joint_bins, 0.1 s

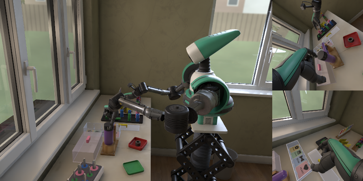R joints 30 39 -36 117 9 -86 102, 539 -183 954, 39 32 -86, 64 -77 1, 36, tips 15 11 124, 15 82 125, 6 43 74, -10 40 66, -21 39 59. L joints 85 60 -84 99 106 -50 -50, 531 174 1004, 24 -2 -97, -24 97 -8, 53, tips 15 0 125, 15 -93 125, 6 -44 74, -10 -40 66, -22 -39 59. Torso joints 302. Base. Camera 274 1235 1563, 11 -94 -32, -99 -13 4

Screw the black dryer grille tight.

128 128 128 128 128 128 128 97 128 128 128 128 128 128 128 128 128 128 128 128 128 128 128 126 143 128 142 117 140 139 141 128 128 128 128 128 128 128 128 128 128 128 128 128 128 128 128 128 128 128
